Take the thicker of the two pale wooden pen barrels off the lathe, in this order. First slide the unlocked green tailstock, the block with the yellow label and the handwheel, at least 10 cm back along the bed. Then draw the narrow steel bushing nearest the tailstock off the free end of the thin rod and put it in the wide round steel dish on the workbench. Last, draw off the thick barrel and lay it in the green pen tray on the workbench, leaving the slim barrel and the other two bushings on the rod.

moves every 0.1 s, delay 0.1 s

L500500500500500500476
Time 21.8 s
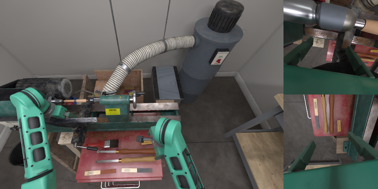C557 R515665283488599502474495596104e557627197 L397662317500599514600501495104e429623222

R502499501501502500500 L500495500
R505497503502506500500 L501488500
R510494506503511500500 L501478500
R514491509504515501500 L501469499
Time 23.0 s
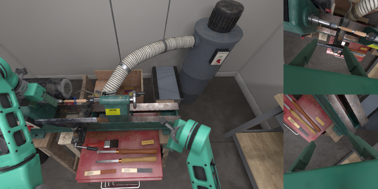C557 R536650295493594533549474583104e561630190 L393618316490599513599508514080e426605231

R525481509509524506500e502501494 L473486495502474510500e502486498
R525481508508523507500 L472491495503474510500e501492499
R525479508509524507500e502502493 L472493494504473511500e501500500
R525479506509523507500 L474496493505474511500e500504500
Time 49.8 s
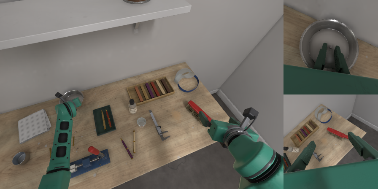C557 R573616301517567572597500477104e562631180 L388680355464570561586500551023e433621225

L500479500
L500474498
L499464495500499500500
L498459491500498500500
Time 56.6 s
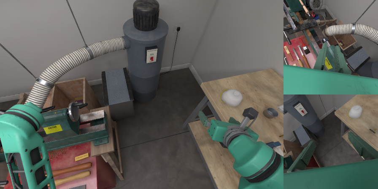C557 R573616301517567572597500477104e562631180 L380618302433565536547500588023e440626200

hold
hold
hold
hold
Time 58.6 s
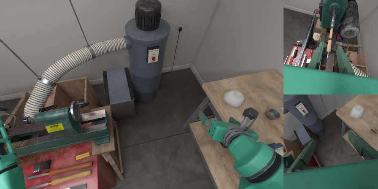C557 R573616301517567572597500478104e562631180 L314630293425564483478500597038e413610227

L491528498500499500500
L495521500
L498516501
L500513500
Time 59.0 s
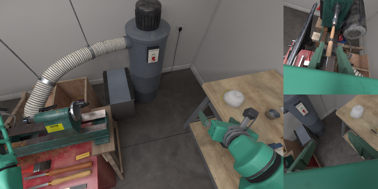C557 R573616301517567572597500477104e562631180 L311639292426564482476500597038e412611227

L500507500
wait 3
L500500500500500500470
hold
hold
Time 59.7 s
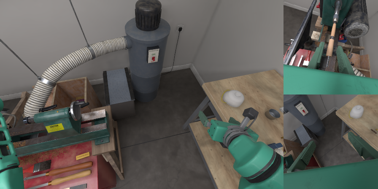C557 R573616301517567572597500477104e562631180 L311641292425564482477500597038e412611226

hold
hold
hold
hold
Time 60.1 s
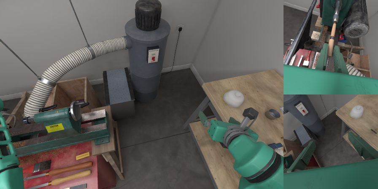C557 R573616301517567572597500477104e562631180 L311641292426564482477500597016e412611226

hold
L504500501
L512500503
L520500504
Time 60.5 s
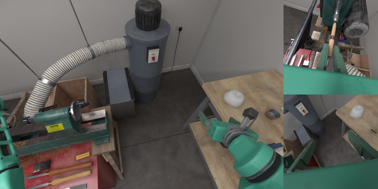C557 R573616301517567572597500477104e562631180 L313641293425564482477500597016e413612226

L524500505
L526500506500500500500
L527500506
L527500506
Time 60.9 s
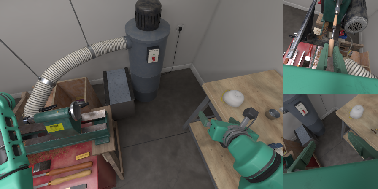C557 R573616301517567572597500477104e562631180 L324641295425564483477500597016e418615225

L527500506
L526492505
L522478504
L521466502
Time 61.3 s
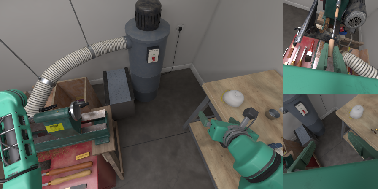C557 R573616301517567572597500477104e562631180 L334639297425564483477500597016e422616225

L525461501500502500500
L528467501500506500500
L528479502499512500500
L528488503499517500500
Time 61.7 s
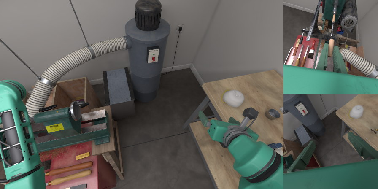C557 R573616301517567572597500477104e562631180 L345624298424564488483499599016e426615224

L532492503499519500500
L535494504500519500500
L536495504500519500500
L536496504500519500500
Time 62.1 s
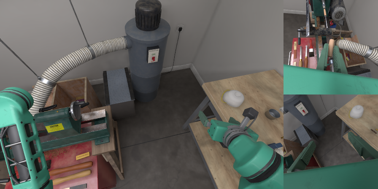C557 R573616301517567572597500477104e562631180 L361621300424564512515500599016e434622211

L536496504500518500500
L534496503500517499500
L530496503500515499500
L523497503500512500500
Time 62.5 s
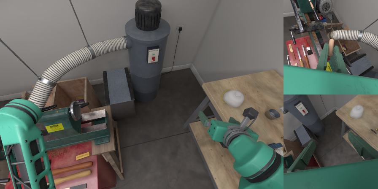C557 R573616301517567572597500477104e562631180 L375619301430564530539500592016e439625202

L517499502500509500500
L510499501500505500500
hold
L500500500
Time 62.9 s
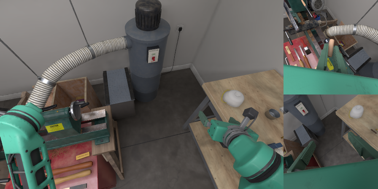C557 R573616301517567572597500477104e562631180 L380618302432564536547500588016e440626199

hold
hold
B501499497
B502497489
B503493479
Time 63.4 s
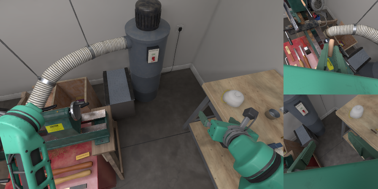C557 R573616301517567572597500477104e562631180 L380618302432564536547500588016e440626200

B505490467
B507487456
B509484447
B510481439
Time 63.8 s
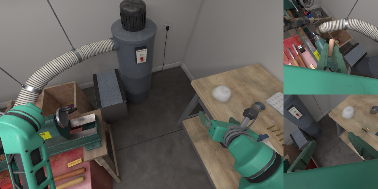C557 R573616301517567572597500478104e563631179 L380618302432564536547500588016e441626201

B511479433
B511478427
B512477424
B512476422
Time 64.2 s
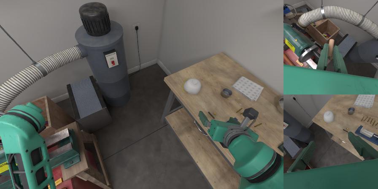C557 R573616301517567572597500478104e563631179 L380618302432564536547500588016e442626202

B512476423
B511477426
B511478428
B510480434
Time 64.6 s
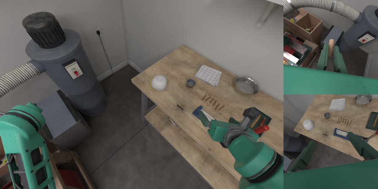C557 R573616301516567572597500478104e563631179 L380618302432564536547500588016e442626202

B509482441
B508484448
B507487458
B505491469
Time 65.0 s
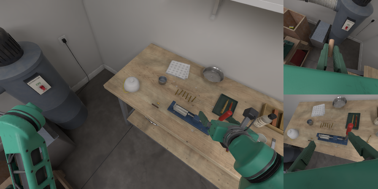C557 R573616301516567572597500478104e562631180 L380618302432564536547500588016e441626201

B504494480
B502498491
B503501494
B507503488
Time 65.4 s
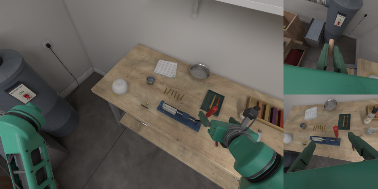C557 R573616301517567572597500478104e561631180 L380618302432564536547500588016e440626200

B514505477
B521507466
B526508458
B531509449
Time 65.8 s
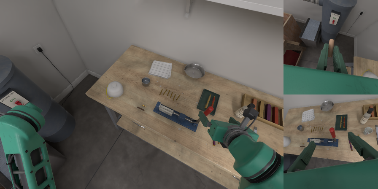C557 R573616301517567572597500478104e561631181 L380618301432564536547500588016e440626202

B536511441
B540512435
B544512429
B546513426
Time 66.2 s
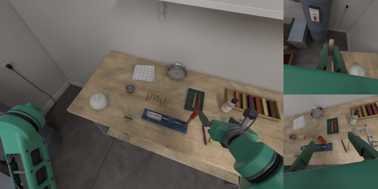C557 R573616301516567572597500478104e561631181 L380618302432564536547500588016e440626204

B547513423
B549514420
B550514419
B549514420
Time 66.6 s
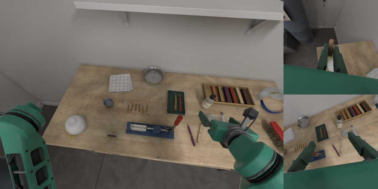C557 R573616301516567572597500478104e560631181 L380618302432564536547500588016e439626204

B547513423
B545513426
B543512431
B539511438
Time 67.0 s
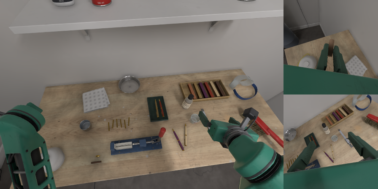C557 R573616301516567572597500478104e561631181 L380618302432564536547500588016e440626203

B534510445
B528509453
B523508461
B518506471
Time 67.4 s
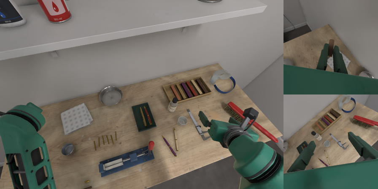C557 R573616301516567572597500478104e561631180 L380618302432564536547500588016e440626201

B512504480
B505502490
hold
hold
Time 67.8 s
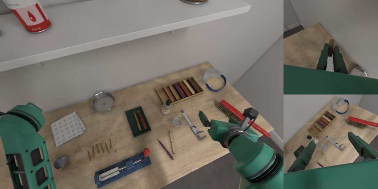C557 R573616301517567572597500478104e562631180 L380618302432564536547500588016e440626199

hold
hold
L507502502500502500500
L516505505499505500500
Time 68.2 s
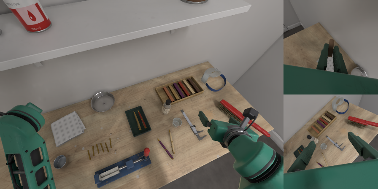C557 R573616301517567572597500477104e562631180 L380618302432564536547500588016e440626199

L526509508499509499500
L534512510499512499500
L542514513499514499500
L548516515498516499500
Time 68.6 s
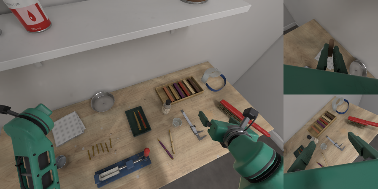C557 R573616301517567572597500477104e562631180 L392623305438565544559501581016e442628195

L551517515498517499500
L552518514498517498500
L551517515498517498500
L551516515498517499500
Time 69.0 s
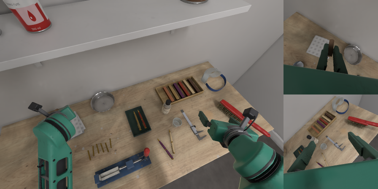C557 R573616301517567572597500477104e562631180 L414630312452568555577502564016e444629192

L552517515498517499500
L552517514498517498500
L551516514499517498500
L551517513499517498500
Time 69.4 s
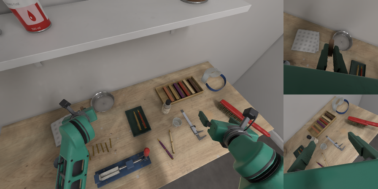C557 R573616301517567572597500477104e562631180 L436637318468570563590502543016e445630192

L552520513498518499500
L551520513498517499500
L549522512498516498500
L547525511499514498500
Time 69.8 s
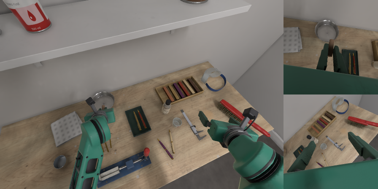C557 R573616301517567572597500477104e562631180 L458645323485573567598502520016e447630194

L545528511499512499500
L542530511499510499500
L536527509499509499500
L529523507500507499500
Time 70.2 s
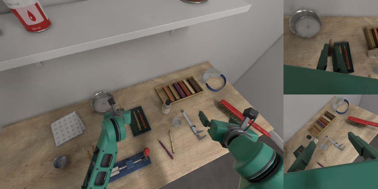C557 R573616301517567572597500477104e562631180 L477657328497574567600501503016e450630198

L520517505500505499500
L513512503
L506505502500502500500
L501502500500501500500
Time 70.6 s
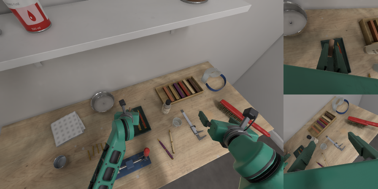C557 R573616301517567572597500477104e562631180 L485664330502574567600500497016e451630200

hold
L500500500
L500501501
L499507501
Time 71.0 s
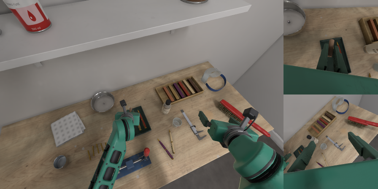C557 R573616301517567572597500477104e562631180 L485664330503574567600500496016e451630200

L499515500
L499524500
L499529501
L498528500
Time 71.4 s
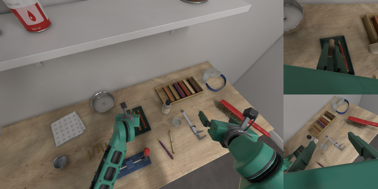C557 R573616301517567572597500477104e562631180 L484672330502574567600500496016e450631199

L499521500
L500516500
L500512500
hold
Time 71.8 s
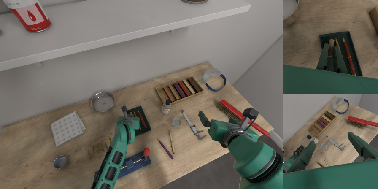C557 R573616301517567572597500477104e562631180 L484681330502574567600500496016e450632199

hold
L500500500
hold
L500500500500500500510
L500500500500500500507
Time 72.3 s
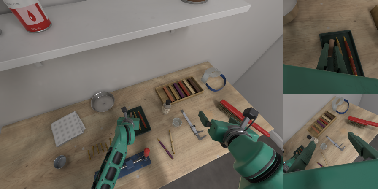C557 R573616301517567572597500477104e562631180 L484682330503574567600500496016e450632199

hold
hold
hold
hold
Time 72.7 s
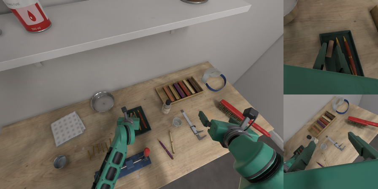C557 R573616301517567572597500477104e562631180 L484681330503574567600500496023e450632199

L500499500
L500493500
L500485500
L499477500
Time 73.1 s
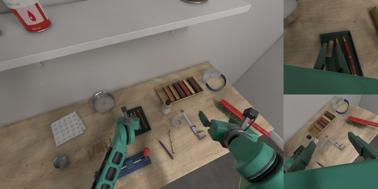C557 R573616301517567572597500477104e562631180 L484678330503574567600500496023e450631199

L498472500
L492463499500498500500
L486456497500495500500
L478454495500493500500
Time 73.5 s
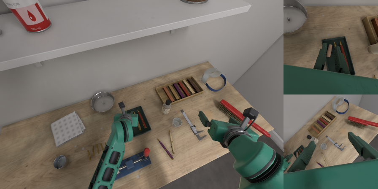C557 R573616301517567572597500478104e562631180 L481663329501574567600500499023e450630198

L473455494500492501500
L474461495500492501500
L477467495501493501500
L483477496501495501500
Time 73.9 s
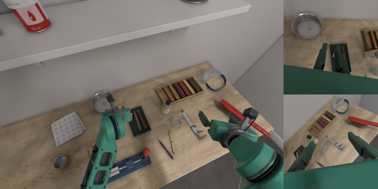C557 R573616301517567572597500478104e562631180 L470646327493573568599500510023e449629198

L489485497500497500500
L495492500
L498498500
hold
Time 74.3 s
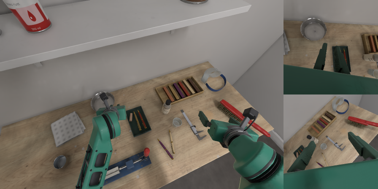C557 R573616301517567572597500477104e562631180 L467642326491573568599500513023e449629198

hold
hold
hold
hold
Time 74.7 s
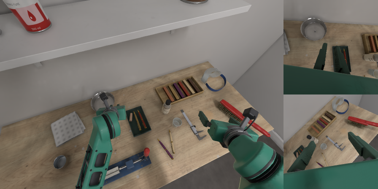C557 R573616301517567572597500477104e562631180 L467642326491573568599500513023e449629198

hold
hold
hold
hold
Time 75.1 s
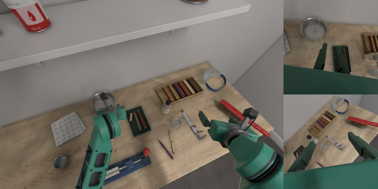C557 R573616301517567572597500477104e562631180 L467642326491573568599500513023e449629198

done
